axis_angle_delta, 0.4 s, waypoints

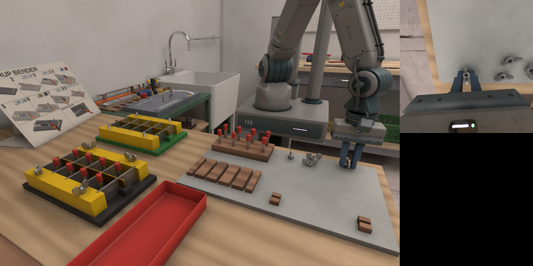R 369 274 27, 0 0 -100, 8 -100 0, 16. Base. Camera 1043 167 371, -81 -43 -40, -46 89 -3

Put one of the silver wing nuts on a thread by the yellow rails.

position: 0.0 -0.1 1.8; gripper: 0.0
